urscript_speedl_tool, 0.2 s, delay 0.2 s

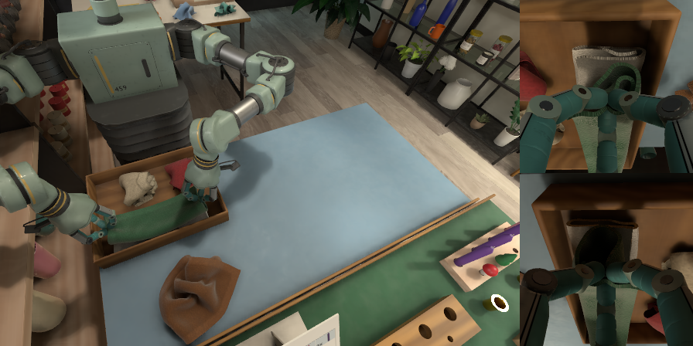R -368 642 275, 22 97 10, 8 -12 99, 4, tips 0 -10 145, 8 4 144, -9 5 144. L -139 643 379, -22 97 -10, 80 12 -59, 4, tips 0 10 144, 8 -2 143, -9 -5 144. Base. Camera 742, 5 81 59, 100 -6 0

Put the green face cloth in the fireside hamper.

speedl(in_tool([0.005, -0.004, 0.024, 0.00, 0.00, 0.00]), a=5) # right
rq_move(255) # right
set_thumb([0.000, 0.000, 0.000]) # right
set_index([0.000, 0.000, 0.000]) # right
set_middle([0.000, 0.000, 0.000]) # right
speedl(in_tool([0.006, 0.004, 0.028, 0.00, 0.00, 0.00]), a=5) # left
rq_move(254) # left
set_thumb([0.000, 0.000, 0.000]) # left
set_index([0.000, 0.000, 0.000]) # left
set_middle([0.000, 0.000, 0.000]) # left
set_base([0.000, 0.000, 0.00])
